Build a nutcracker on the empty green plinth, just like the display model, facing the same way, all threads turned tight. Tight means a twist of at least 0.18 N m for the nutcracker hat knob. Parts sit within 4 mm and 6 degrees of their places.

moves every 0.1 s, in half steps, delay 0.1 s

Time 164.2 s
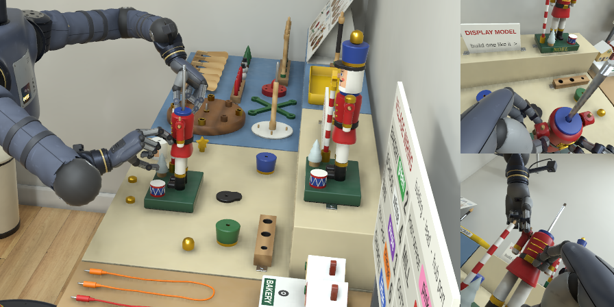C525 R471702683583543534540410516060t515509624i523584626m506584625r490540566l479539560e438676588 L485680702481578440402480506009t515470624i516437625m507456563r490458556l478458551e435655804

hold
R500500500
R497500497 L502500499
R493500494
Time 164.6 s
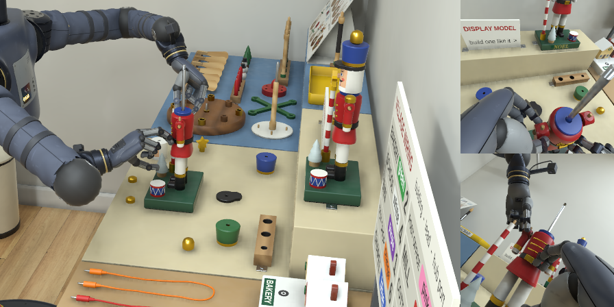C525 R471703683583544534540410516061t515509624i524585625m506584625r490540566l479539560e437676588 L485680702480578440402479506009t515470624i516437625m507456563r490458556l478458551e435655804

R493500494 L500502500
R496500495
hold
Ri499499500
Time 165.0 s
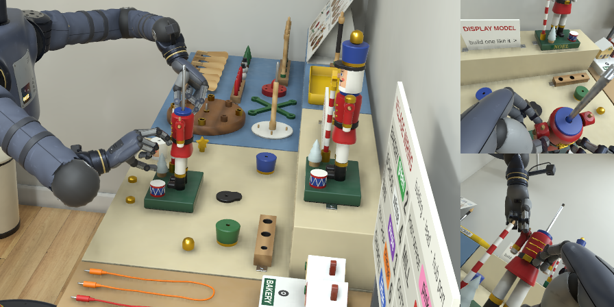C525 R470703682583544534540410516061t515509624i524585625m506584625r490540566l479539560e437676587 L485681702480578440402479506009t515470624i516437625m507456563r490458556l478458551e435655804

hold
R496500502499500503500t500504500i500495500m500496500 Lt501494498i500507498r500499500
R479504513495500513500t500512500i500489500m500489500e509498511 L500500500500498500500t500498500i500502500
R461506527490498524500t500505500i500498500m500498500l500500499e514502522 Lt500501500i500499500r500501500
R453508528487498531500i500498500m500498500l501500500e515504524 Lt500502500i501498500r500501500
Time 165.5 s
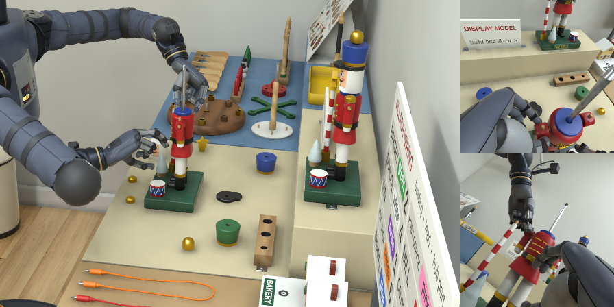C525 R465704685579553533549415520045t515517624i524577625m506577625r490540566l479539560e438676590 L485681702481578440402479505011t515472624i516437626m507456563r490458556l478458551e435655804

R456512525486500534500t500503500i500496500m500496500l501500500e514508529 L499498503t500503500i500497500
R463514526484500535500i500495500m500495500l500500501e518506533 L500488506t500504500i500496500
R470514528484500535500i500496500m500496500e520502537 L505480517499502498500t500505500i500493500m500501505r500500503l500502503
R476512530486500534500t500503500l499500500e521500539 L516482543501502497500i500495500m500502507r500501504l500501503
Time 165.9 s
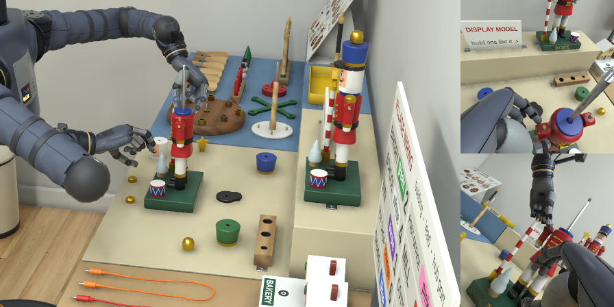C525 R456708690562575525569433529040t515519625i524574625m506574625r490540566l479539560e442677597 L486678704481578440402480505017t515476624i516432626m507456564r490458557l478458552e434654805

R482512534486500534500t500507499i500497500m500497500r500500498l500500498e520500543 L527490569504502494500i499496500m500502507r500501508l500501504
R489514535484500535500t500502500i500499500m500499500r499500500l501500500e520496543 L532506586505502491500i499499500m499500506
R494514537485498537500t500499500r500500501l501500500e517494545 L531522595507500491500m499499505l501502504
R495514539487498536500i500501500e518494542 L521534597508500488500r500500502
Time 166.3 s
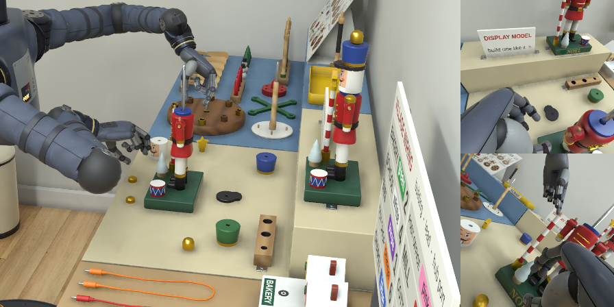C525 R453711698539591516583458535035t515522624i524572625m506572625r490540566l479539559e446677606 L492680722485581443401485506020t515478624i515428626m506457572r490460564l478460556e425654812

R496516536486500534500 L510544596509502485500l501501503
R497520534484500535500 L503550594511502485500r500500501
R498526531484498535500 L498552592511500485500
R500534526487500531500 L499552590508500488500e439494526
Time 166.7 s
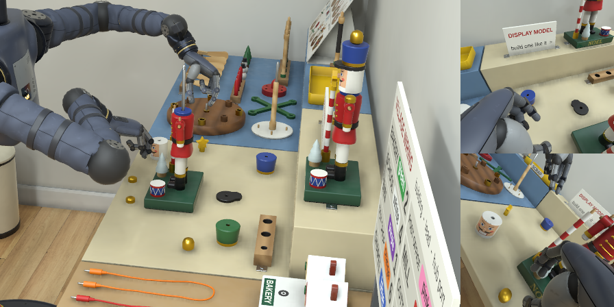C525 R451716705514599505591485539037t515521624i524573625m506572625r490540566l479539559e449677616 L494690743494586450400496506020t515478624i515428626m506457574r490460566l479461559e410655820

R501538517490500528500 L505550585505500491500e451494518
R501524508494500518500 L508540570e466496512
L506530550
L504514524502500499500
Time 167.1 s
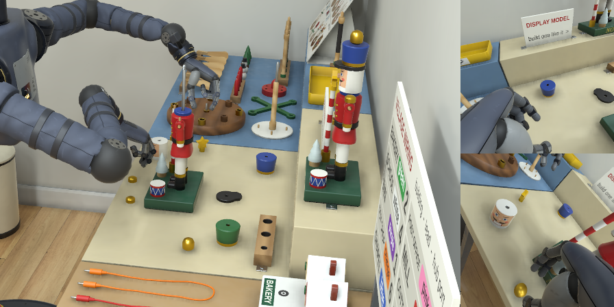C525 R451722707500600500592500539037t515521624i524573625m506572625r490540566l479539559e449678619 L495699759497587451400500506020t515478624i515428626m506457574r490460566l479461559e402654823

L501504508
hold
hold
R499524498498500501500
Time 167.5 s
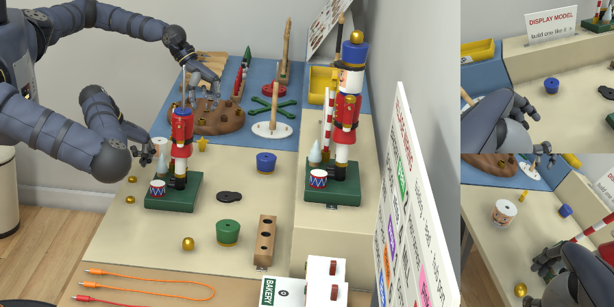C525 R451721707500600501592499539037t515521624i524573625m506572625r490540566l479539559e449678619 L495700760497588452400500506020t515478624i515428626m506457574r490460566l479461559e402654824

R501546497498498501500t500504500i500496500m500496500
R501550497t500505500e491518495
R499540498t500505500i500495500m500495500e494512496
R499524498t500504500i500495500m500495500
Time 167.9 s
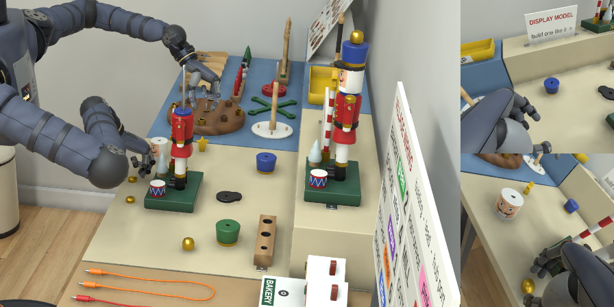C525 R451731707500600500592500540029t515525624i524569625m506568625r490540566l479539559e447682618 L495700760497588452400500506020t515478624i515428626m506457574r490460566l479461559e402654824

Rt500504500i500495500m500495500
Rt500504500i500495500m500495500
Rt500505500i500495500m500495500
Rt500505500i500495500m500495500
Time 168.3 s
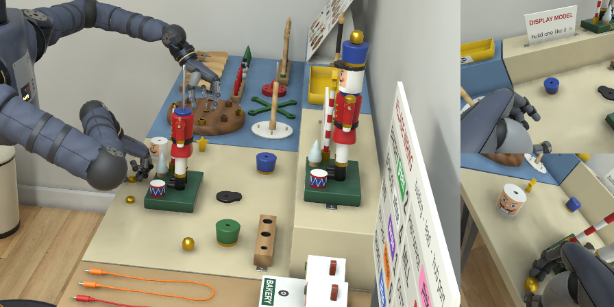C525 R451732707500600500592500540021t515527625i524563625m506562625r490540566l479539559e447682617 L495700760497588452400500506020t515478624i515428626m506457574r490460566l479461559e402654824

Rt500503500i500495500m500495500
Ri500499500m501500500
Rt500508498i499498499m500499499r500500499
Rt501511497i499497498m500498498r500500497l500500497
